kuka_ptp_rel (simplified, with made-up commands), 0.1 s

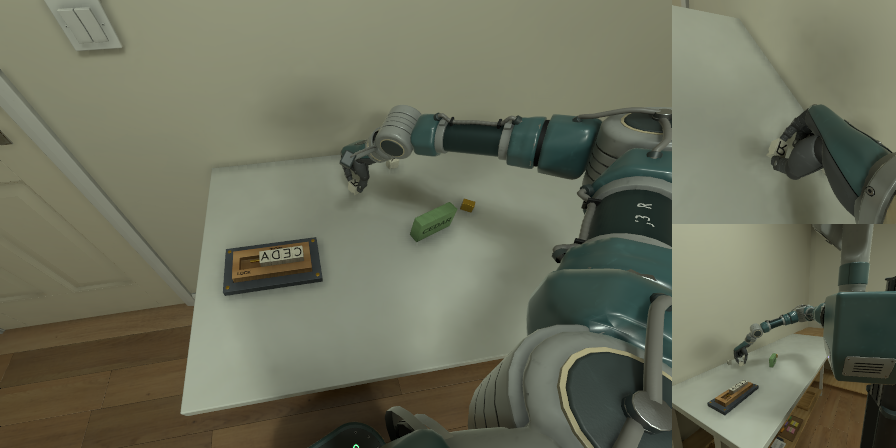R joints 85 72 -102 97 66 -40 33, 571 -345 52, -1 0 -100, 100 9 -1, 13, tips 15 25 124, 15 63 126, 7 44 71, -10 41 63, -21 40 56. Torso joints 663. Base. Head -29 52. Camera 119 -42 578, 54 -30 -79, -49 -87 0

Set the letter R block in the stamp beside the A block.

PTP_REL {A1 1.45, A2 0.01, A3 0.20, A4 0.23, A5 6.75, A6 -0.21, A7 -10.16}
GRIP(0.0)
SET_ring({ring_x 0.0, ring_y -0.1, ring_z -1.4})
SET_little({little_x 0.1, little_y 1.0, little_z -1.2})
